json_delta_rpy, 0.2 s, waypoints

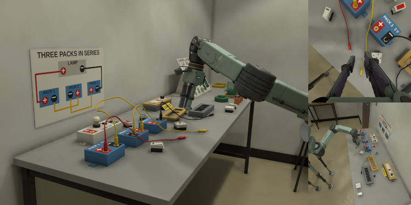R 729 42 131, 16 15 -98, 71 -70 1, 25. Base. Camera 355 1145 388, 42 -88 -21, -90 -43 2

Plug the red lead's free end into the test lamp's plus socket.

{"arm": {"position": {"x": -18.8, "y": 22.2, "z": -29.8}, "rotation": {"roll": -7.7, "pitch": 7.9, "yaw": 4.0}}, "base": {"forward": 0.0, "left": 0.2, "turn_left": 0.0}}
